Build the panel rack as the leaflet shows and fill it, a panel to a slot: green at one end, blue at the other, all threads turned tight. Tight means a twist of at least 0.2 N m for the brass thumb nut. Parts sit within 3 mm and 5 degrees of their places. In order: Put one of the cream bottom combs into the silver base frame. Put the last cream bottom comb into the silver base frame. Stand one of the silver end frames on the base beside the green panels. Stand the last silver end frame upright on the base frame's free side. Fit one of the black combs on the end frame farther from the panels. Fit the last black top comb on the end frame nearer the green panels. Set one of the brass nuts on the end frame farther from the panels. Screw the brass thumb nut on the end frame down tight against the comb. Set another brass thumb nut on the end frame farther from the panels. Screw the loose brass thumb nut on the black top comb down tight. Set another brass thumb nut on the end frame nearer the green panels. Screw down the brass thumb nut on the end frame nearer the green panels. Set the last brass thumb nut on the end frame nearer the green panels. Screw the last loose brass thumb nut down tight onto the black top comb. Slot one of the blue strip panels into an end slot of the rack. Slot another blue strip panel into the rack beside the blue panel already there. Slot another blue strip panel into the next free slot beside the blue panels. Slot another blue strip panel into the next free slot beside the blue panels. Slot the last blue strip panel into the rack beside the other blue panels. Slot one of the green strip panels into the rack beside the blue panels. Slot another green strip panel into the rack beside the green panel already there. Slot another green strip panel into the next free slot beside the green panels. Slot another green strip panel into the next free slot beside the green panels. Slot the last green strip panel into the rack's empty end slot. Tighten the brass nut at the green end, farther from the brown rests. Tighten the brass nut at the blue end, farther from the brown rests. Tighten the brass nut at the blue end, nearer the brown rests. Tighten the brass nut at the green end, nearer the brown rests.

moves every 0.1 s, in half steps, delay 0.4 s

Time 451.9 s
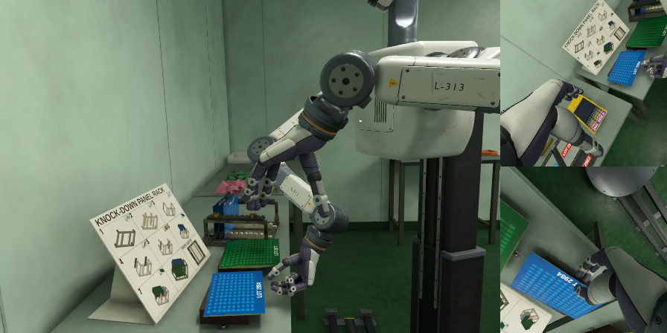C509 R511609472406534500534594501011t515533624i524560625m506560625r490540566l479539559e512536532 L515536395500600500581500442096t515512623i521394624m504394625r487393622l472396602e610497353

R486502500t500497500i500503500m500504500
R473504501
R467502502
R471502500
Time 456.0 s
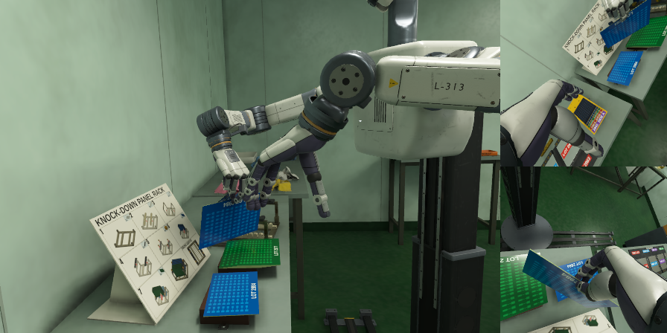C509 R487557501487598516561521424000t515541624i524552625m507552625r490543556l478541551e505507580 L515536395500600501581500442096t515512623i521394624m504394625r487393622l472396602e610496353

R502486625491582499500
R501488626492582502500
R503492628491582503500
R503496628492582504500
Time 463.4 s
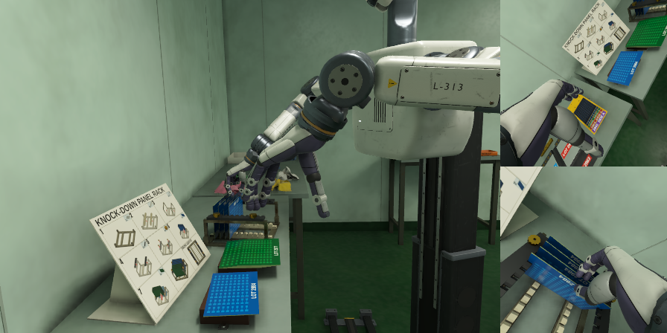C509 R483579607496600502401496513012t515534624i524560625m506563625r490541564l478539558e569482631 L515536395500600500581500442096t515512623i521394624m504394625r487393622l472396602e610496353

R517494379508418481500
R520498378511418483500
R522506379515418486500
R521512381518420488500
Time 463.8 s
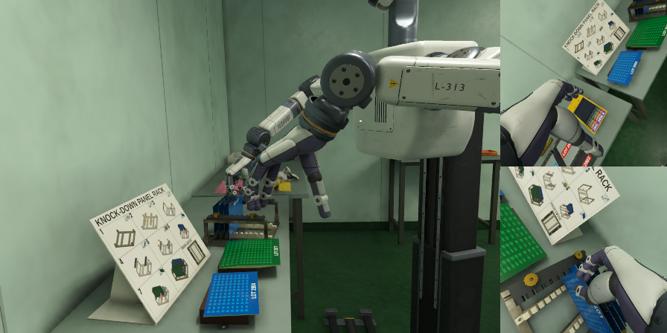C509 R487575585508600505407509464011t515534624i524560625m507560625r490540566l478539560e565482630 L515536395500600500581500442096t515512623i521394624m504394625r487393622l472396602e610497353

R521520381518418491500
R520524383519420494500e393558430
R522526382519420496500
R522526382520420499500
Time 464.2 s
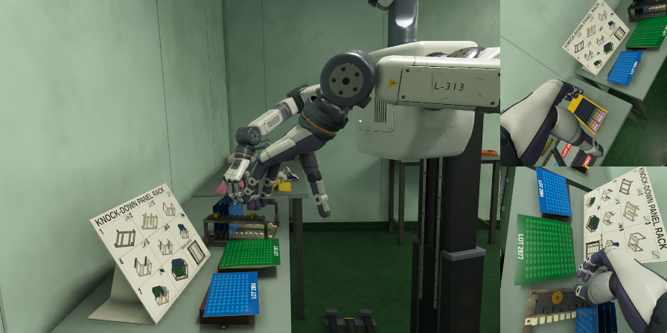C509 R491575562513597519443523421011t515534624i524560625m506560625r490540566l478539560e551491626 L515536395500600500581500442096t515512623i521394624m504394625r487393622l472396602e610497353

R525528382521420502500
R526528384519420504500
R526526387519420508500
R526526387517420511500e433528372
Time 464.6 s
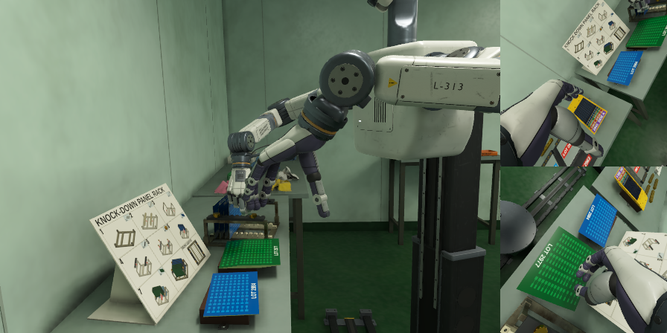C509 R495579539501593537494537407011t515534624i524560625m506560625r490540566l478539560e530503613 L515536395500600500581500442096t515512623i521394624m504394625r487393622l472396602e610496353

R528528388515420513500
R528528388514420515500
R528528388510420517500
R524526390508420517500
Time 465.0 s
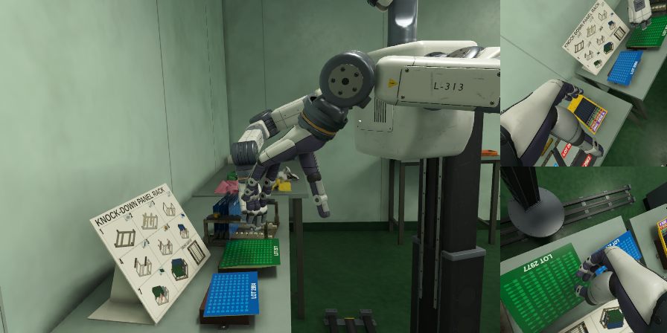C509 R499584515476587543543550425011t515534624i524560625m506560625r490540566l478539560e512514589 L515536395500600500581500442096t515512623i521394624m504394625r487393622l472396602e610496353

R525536399508424527500
R524548412507434539500
R523568438507452553500
R516584470505474564500
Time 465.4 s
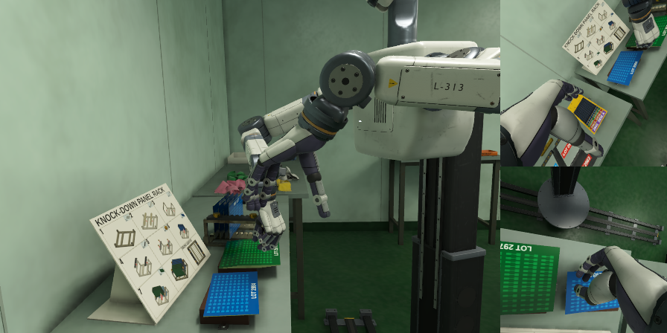C509 R503590493446579530569562462011t515534624i524560625m506560625r490540566l478539560e503518563 L515536395500600500581500442096t515512623i521394624m504394625r487393622l472396602e610497353

R510588490501492556500e546570447
R503576499497498537500e547570477
R498552503498500518500e534548496
R498526506
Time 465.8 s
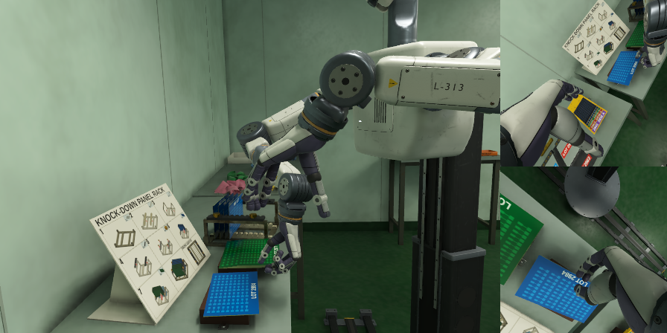C509 R506598474420560504560580498011t515534624i524560625m506560625r490540566l478539560e504523540 L515536395500600500581500442096t515512623i521394624m504394625r487393622l472396602e610497353

R499508502499500502500
hold
hold
R487500501t500496500i500503500m500504500
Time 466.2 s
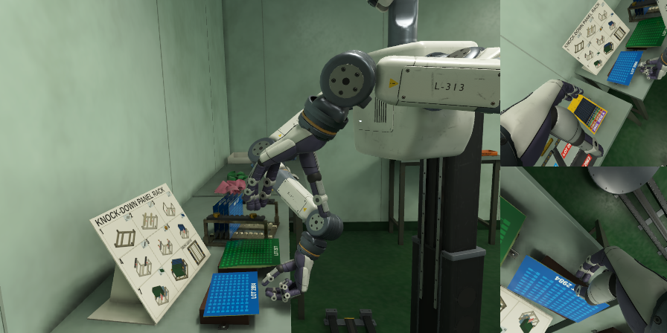C509 R507612472406535500535594500011t515534624i524560625m506560625r490540566l478539560e512536533 L515536395500600500581500442096t515512623i521394624m504394625r487393622l472396602e610497353

R474500502
R467500502
R472502502
R482502502
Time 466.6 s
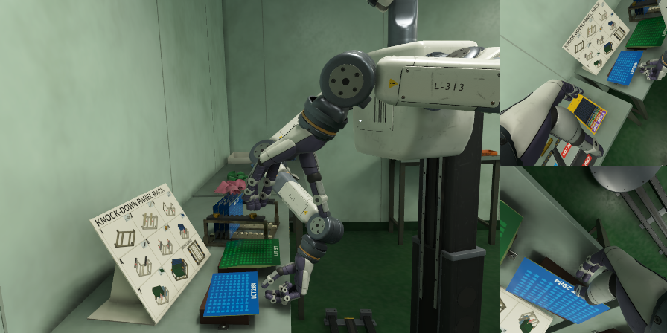C509 R507613472406534500534594500011t515534624i524560625m506560625r490540566l478539560e513536533 L515536395500600500581500442096t515512623i521394624m504394625r487393622l472396602e610496353

R493500500
hold
hold
hold
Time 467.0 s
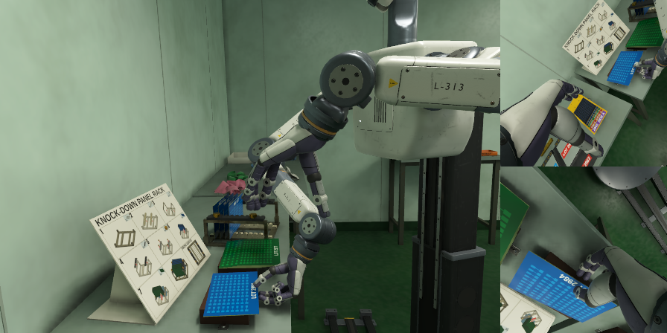C509 R501613473406534500534594500018t515530624i524563625m506564625r490540566l478539560e512535534 L515536395500600500581500442096t515512623i521394624m504394625r487393622l472396602e610496353

Rt500504500i500495500m500495500
hold
Rt500504500i500495500m500495500
Rt500504500i500495500m500495500
Rt500504500i500495500m500495500
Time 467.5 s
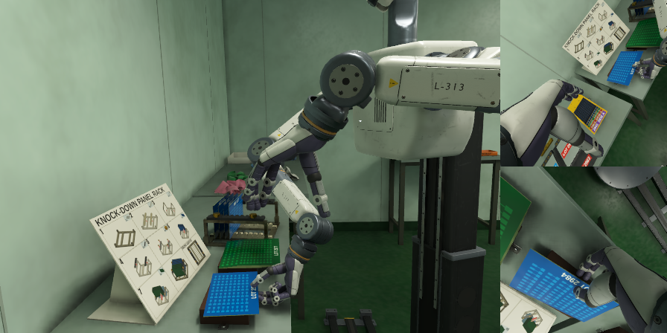C509 R501613473406534500534594500018t515530624i524563625m506564625r490540566l478539560e511535535 L515536395500600500581500442096t515512623i521394624m504394625r487393622l472396602e610496353

Rt500504500i500495500m500495500
Rt500504500i500495500m500495500
Rt499504500
R498484499501500491500t500503499i499497499m500498499
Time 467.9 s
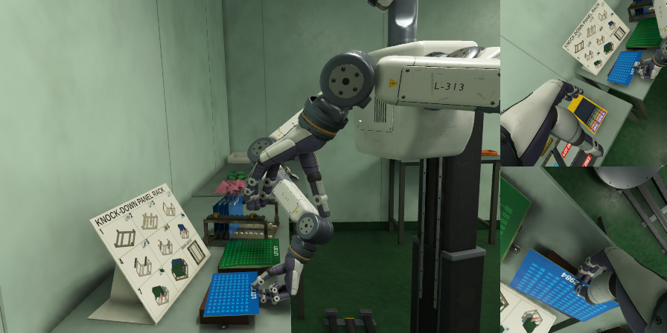C509 R501613472406534500534594500005t515536624i524556626m507557625r490540566l478539560e511535535 L515536395500600500581500442096t515512623i521394624m504394625r487393622l472396602e610496353

R496458499501500477500t501511496i498494497m499495497r500501498l501500498
R484432501502502462500t502518492i497491495m499491494r500500497
R474414502501502452500t502520491i497490495m499490494r500500497l501500497
R463412501498500446500t502520492i498489496r500500497
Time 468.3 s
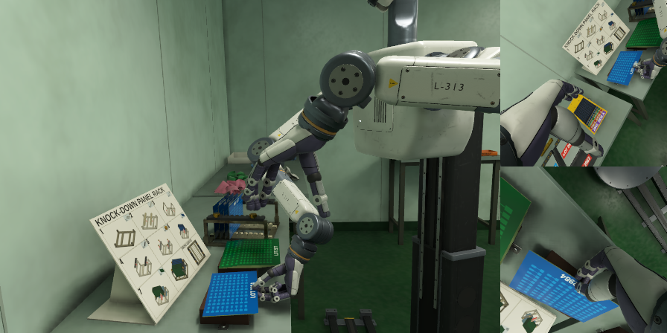C509 R501613473406534500534594500000t515538625i524552626m507553626r490540566l478539560e511535535 L515536395500600500581500442096t515512623i521394624m504394625r487393622l472396602e610496353

R457420500499500441500t502519492r500500497l501500497
R450428499500500440500r500500497
R443432498500500440500r500500497l500500498
R443430505497508440500r500501497l500500498
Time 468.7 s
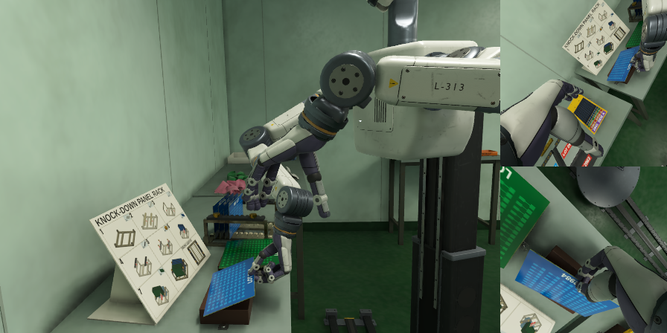C509 R498600473419558501558581500000t515540623i523552625m507552625r490540563l479539557e505526541 L515536395500600500581500442096t515512623i521394624m504394625r487393622l472396602e610496353

R449424518497522444500
R464414538495542458500i496491496l500501498
R485408560495562475500t503520492r499501498e496468580
R500408578496576488500e504464612
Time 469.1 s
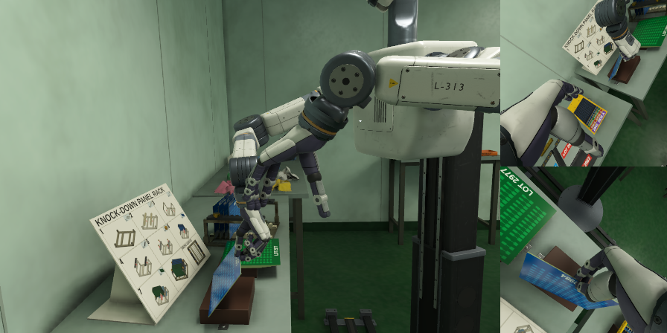C509 R489587473449586500586551500000t515540624i525551625m507552625r490540559l479539554e500516546 L515536395500600500581500442096t515512623i521394624m504394625r487393622l472396602e610496353

R505414585496582492500e515466624
R506428591496582492500m498491496r500502499l500501499e529472628
R506442598496582492500
R506458608493582493500
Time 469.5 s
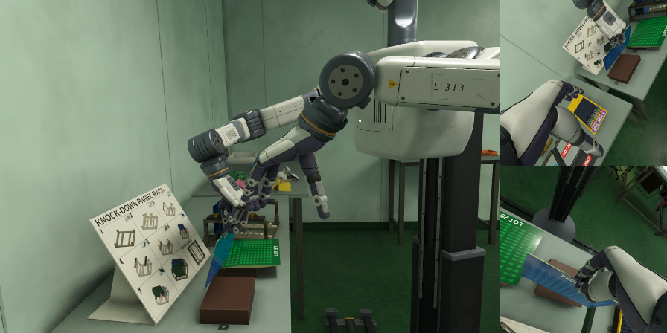C509 R484570481474596509591527469000t515540624i523551625m507551625r490541557l479540552e499511554 L515536395500600501581500442096t515512623i521394624m504394625r487393622l472396602e610496353

R508470617492584494500
R509478622491584496500
R509480625492582497500
R509482625492582497500
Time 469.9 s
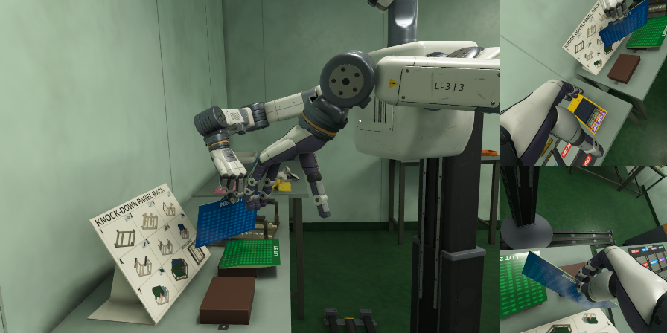C509 R485556501487598516561521423000t515540624i523551625m505551625r490543556l478541551e504504580 L515536395500600501581501442096t515512623i521394624m504394625r487393622l472396602e610497353

R509484625491582499500
R510490623492582502500
R509492625492580502500
R509496625492580504500
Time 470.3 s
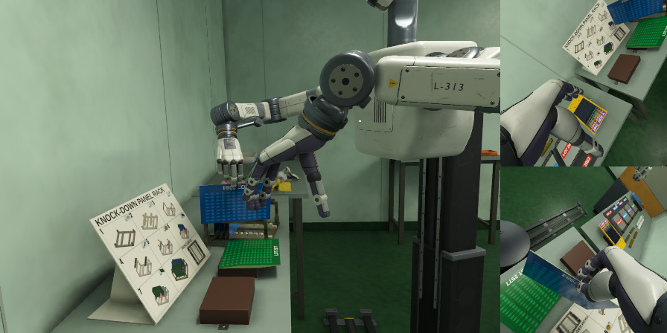C509 R487551525498599514509514401000t515540624i523551625m505551625r490543556l478541551e523500608 L515536395500600501581501442096t515512623i521394624m504394625r487393622l472396602e610496353

R511500626494582505500
R512502624494582505500e621444522
R512500624495582507500e611452511
R510500623496582509500e598460502
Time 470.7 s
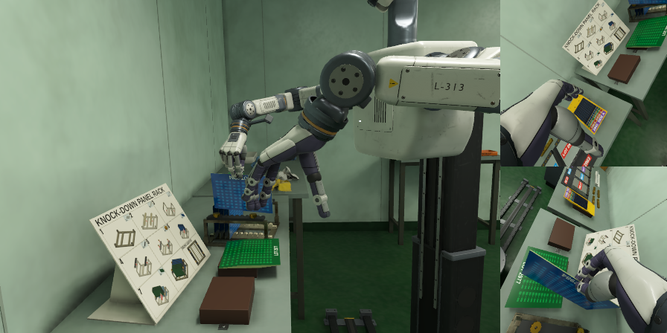C509 R489549550504600507454508412000t515540624i523551625m505551625r490543556l478541551e549489626 L515536395500600501581501442096t515512623i521394624m504394625r487393622l472396602e610497353

R512502624497582508500t502521491m500492496l500501500e587466496
R510502623498582511500e577482494
R511504622499580509500e567498495
R509508601500568507500
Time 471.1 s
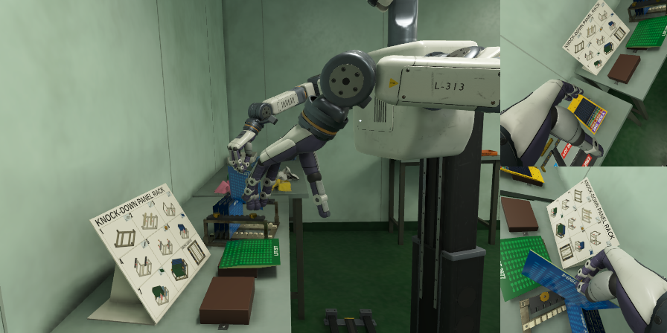C509 R491550575501600501413502450000t515540624i523551625m505551625r490543556l478541551e574478631 L515536395500600501581501442096t515512623i521394624m504394625r487393622l472396602e610496353

R506520572501550506500
R503522541502528504500
R500514517502512501500
R499504504
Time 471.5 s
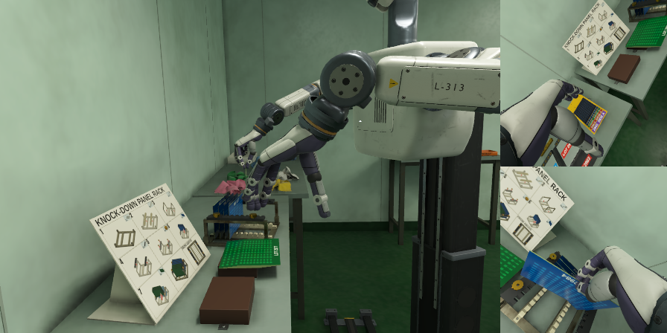C509 R493550599495600500400495503000t515540624i523551625m506551625r490543556l478542551e590473630 L515536395500600500581500442096t515512623i521394624m504394625r487393622l472396602e610497353

hold
hold
R479510503499500502500
R461520505501500503500
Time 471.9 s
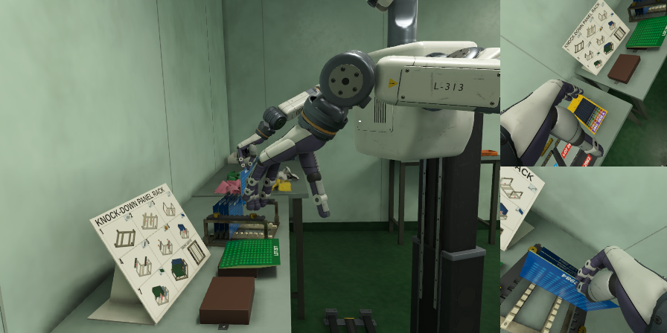C509 R494554607493600501402493521000t515540624i523551625m506551625r490543556l478542551e593475630 L515536395500600500581500442096t515512623i521394624m504394625r487393622l472396602e610497353

R454530503503500502500
R465532498509500501500
R481520496
hold
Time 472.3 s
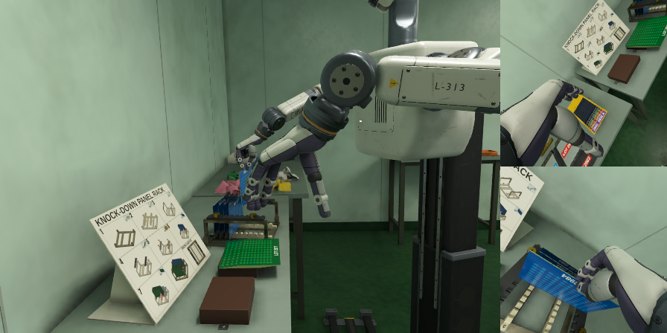C509 R492555607492600501403492521000t515540624i523551625m506551625r490543556l478542551e591476630 L515536395500600500581500442096t515512623i521394624m504394625r487393622l472396602e610497353

R503498499
hold
hold
R500506500
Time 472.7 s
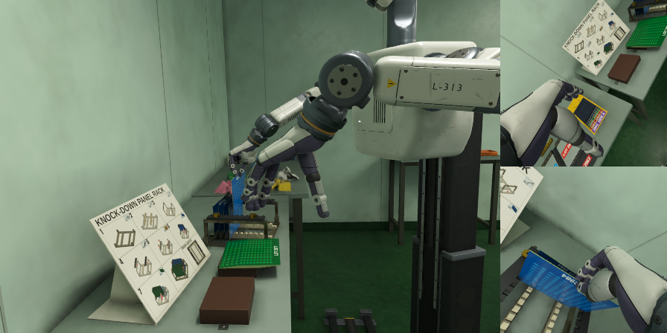C509 R485560607492600505403491521000t515540624i523551625m506551625r490543556l478542551e583480631 L515536395500600500581500442096t515512623i521394624m504394625r487393622l472396602e610497353

R503510499502500501500
R503512499
R503512499
R499510497
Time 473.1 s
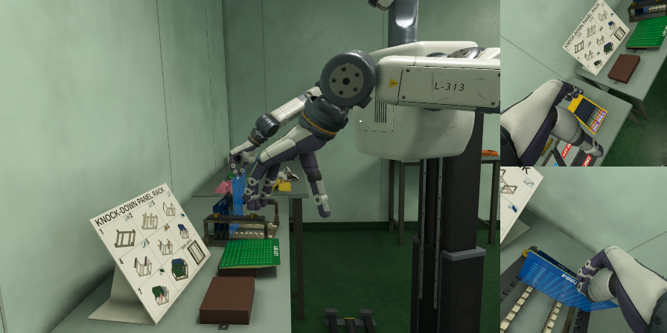C509 R486560607492600505403491521000t515540624i523551625m506551625r490543556l478542551e583480631 L515536395500600500581500442096t515512623i521394624m504394625r487393622l472396602e610497353

R499508494
R500506500497500501500
R503506507494500501500
R506506509494500501500
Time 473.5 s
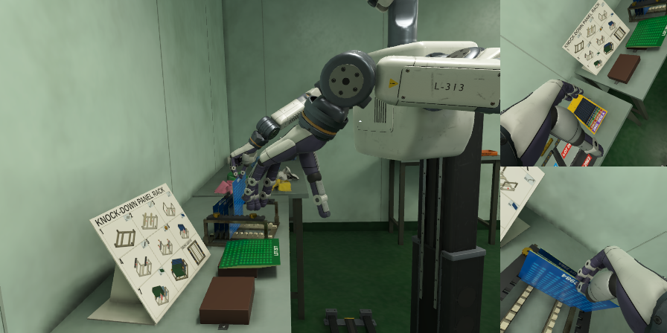C509 R486562607491599506403490521000t515540624i523551625m506551625r490543556l478542551e582480631 L515536395500600500581500442096t515512623i521394624m504394625r487393622l472396602e610497353

R507504505494500501500
hold
R502502501
hold
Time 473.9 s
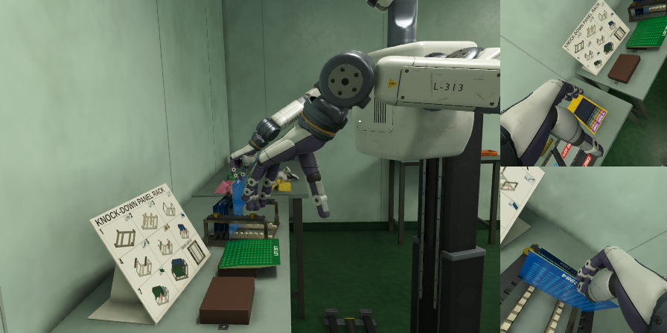C509 R486564607491600503403490521000t515540624i523551625m506551625r490543556l478542551e582480631 L515536395500600500581500442096t515512623i521394624m504394625r487393622l472396602e610497353

R500500500
hold
hold
hold
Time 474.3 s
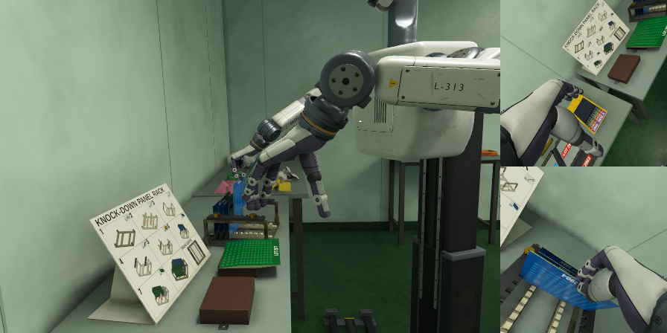C509 R487565608490600502403490521000t515540624i523551625m506551625r490543556l478542551e583480631 L515536395500600500581500442096t515512623i521394624m504394625r487393622l472396602e610497353

hold
R499522502499500497500
R499546502
R497568501
R497574501
R500564500
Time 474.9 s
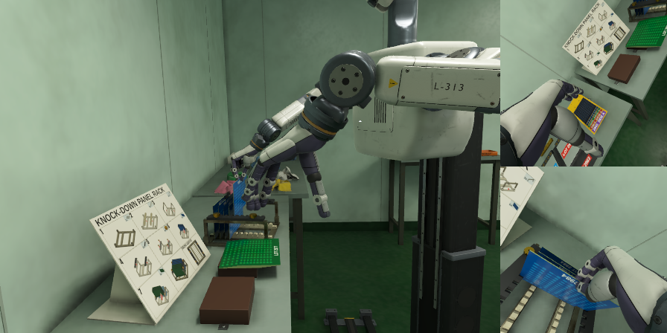C509 R487565608490600502403490521000t515540624i523551625m506551625r490543556l478542551e583480631 L515536395500600500581500442096t515512623i521394624m504394625r487393622l472396602e610497353

R501550498
R501536498
R500528500
R500516500
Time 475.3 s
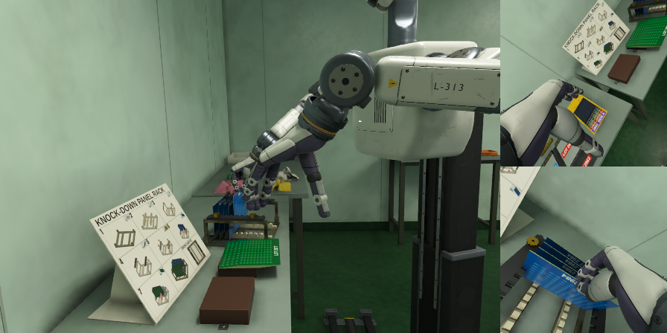C509 R486578608492600501403492521000t515540624i523551625m506551625r490543556l478542551e576483631 L515536395500600500581500442096t515512623i521394624m504394625r487393622l472396602e610497353

hold
hold
hold
hold
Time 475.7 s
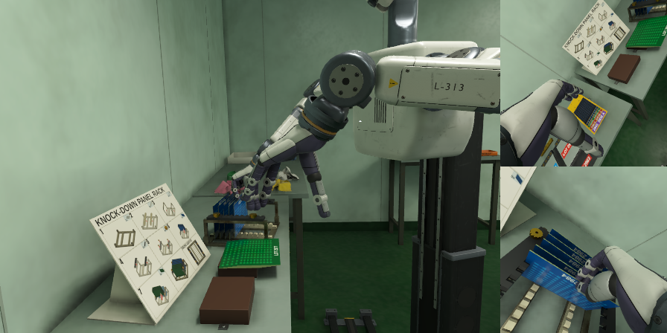C509 R486585608491600501403491521000t515540624i523551625m506551625r490543556l478542551e571486631 L515536395500600500581500442096t515512623i521394624m504394625r487393622l472396602e610497353

hold
Lr500504501
Li501500500m501500500r500524499l501512505
Li502500500m502500500r501558481l504543504
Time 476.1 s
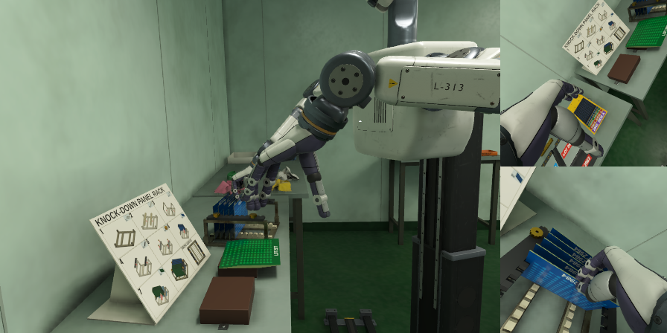C509 R487586608491600501403491521000t515540624i523551625m506551625r490543556l478542551e571486631 L515536395500600500581500442096t515512623i521394624m504394625r487393622l472396602e610497353

Li502500500r502559455l507562480
Lr502536451l505548456
Lr501510469l502520458
Ll501502479
Ll500499493
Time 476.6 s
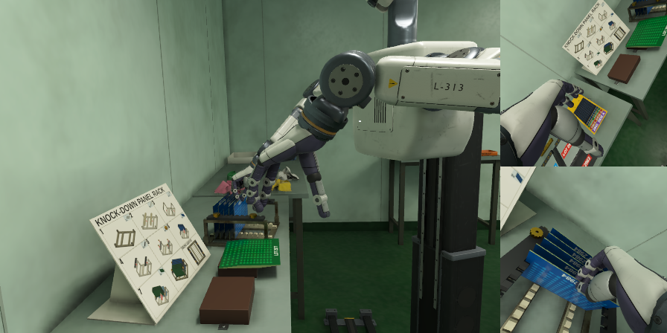C509 R486586608492600501403491521000t515540624i523551625m506551625r490543556l478542551e571486631 L515536395500600500581500442096t515512623i522395624m505394625r487425619l473414609e610497353

Rt501514495i499494497m500495497 Lr501500498l500499497
Rt500503499i500499499m500499499 Lr501500498l500499497
Rt500498500i500501500m500501500 Lr500499496
Rt500496500i500503500m500503500 Ll501500499
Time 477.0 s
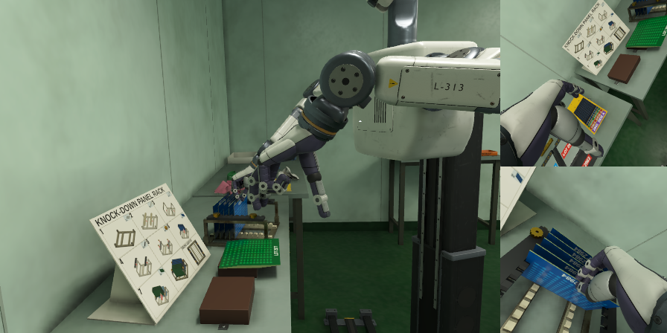C509 R487586608492600501403491521000t515540624i523551625m506551625r490543556l478542551e571486631 L515536395500600500581500442096t515512623i523394624m506394625r489461571l478462563e610497353

R500500500t500495500i500507500m500507500r500499501l500500501
Rt500495500i500508500m500507500r500498504l501498503
Rt500498500i500505500r500499503l501497504
Rm500505501r500498506l500499503
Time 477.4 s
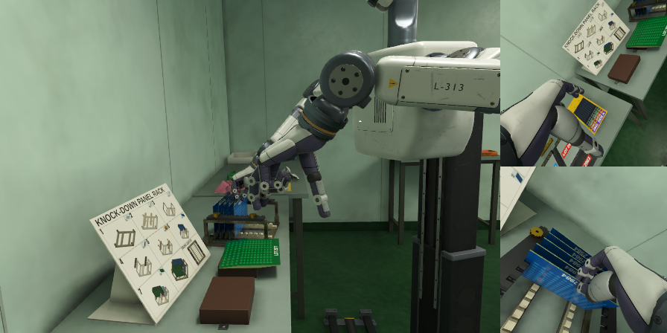C509 R487586608492600501403491521000t515538624i523552625m506552625r490543556l478542551e571486631 L515536395500600500581500442096t515512623i523394624m506394625r490461568l478461560e610497353

R500492500r500499504l500500502
R502468501m500504501l500500502
R502440494501492498500r500500502e544486503
R501418474499474497500m500499500r500500502l500500502e543472500
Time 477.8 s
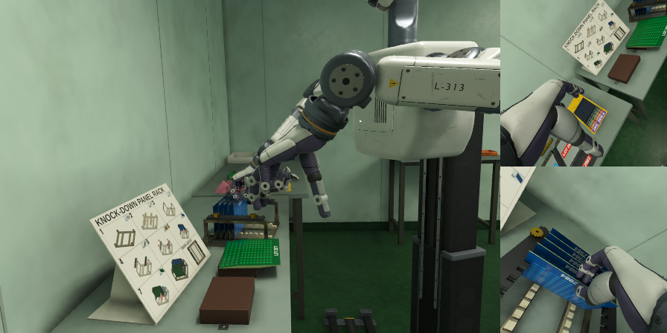C509 R487585608491600501403491521010t514533624i523560625m506557624r490542559l478540554e571486631 L515536395500600500581500442096t515512623i523394624m506394625r490460566l479461559e610497353

R494408448499456497500r500500502e526460498
R488418419499446497500r500500502l501500502e498466496
R481434397501440496500
R477440385501438496500
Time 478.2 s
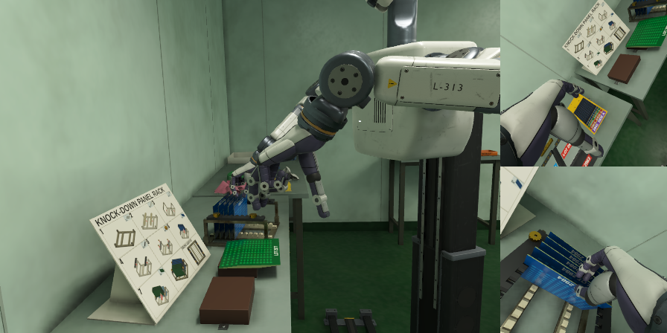C509 R487580608492600502402492520012t515534624i523560625m506562625r490540563l478540556e575484631 L515536395500600500581500442096t515512623i523394624m506394625r490460566l479461559e610497353

R478442383501438496500l500499501
R481442383501438496500
R484442382501440496500
R481442383501440498500
